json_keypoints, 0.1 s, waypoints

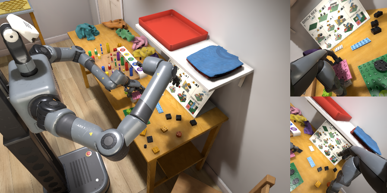R 603 -197 338, -1 1 -100, 96 30 0, 96, tips 17 -13 122, 29 106 123, 6 107 125, -18 107 121. L 559 67 60, 0 0 -100, -99 -13 0, 35, tips 17 -12 111, 27 -81 113, 6 -45 66, -13 -42 58. Base. Camera 194 -824 1045, 30 62 -72, 90 -43 1
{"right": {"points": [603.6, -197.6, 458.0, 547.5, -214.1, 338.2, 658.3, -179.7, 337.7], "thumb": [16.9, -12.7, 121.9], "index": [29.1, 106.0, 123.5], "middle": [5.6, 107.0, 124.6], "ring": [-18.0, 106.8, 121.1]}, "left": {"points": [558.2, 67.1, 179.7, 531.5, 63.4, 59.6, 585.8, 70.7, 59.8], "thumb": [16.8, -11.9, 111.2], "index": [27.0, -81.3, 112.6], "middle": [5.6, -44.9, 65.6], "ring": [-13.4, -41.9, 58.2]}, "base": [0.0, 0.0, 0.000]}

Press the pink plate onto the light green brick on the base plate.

{"right": {"points": [602.9, -197.8, 458.7, 546.9, -214.2, 338.9, 657.6, -179.8, 338.5], "thumb": [16.8, -12.7, 121.9]}, "left": {"points": [518.1, 32.5, 182.0, 500.0, 29.2, 61.8, 538.9, 35.9, 62.2], "thumb": [17.2, -17.0, 110.5], "index": [26.6, -75.9, 111.7], "middle": [5.6, -45.0, 65.5], "ring": [-13.2, -41.1, 58.6]}, "base": [0.0, 0.0, -0.001]}
